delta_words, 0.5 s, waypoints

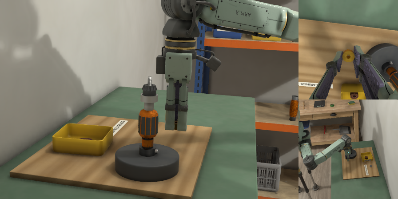R 67 259 860, 0 100 0, -12 0 -99, 24. Camera 1160, 1 24 97, 100 -3 0

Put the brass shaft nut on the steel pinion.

R left 5 up 114 near 10 ccw 12 close 5
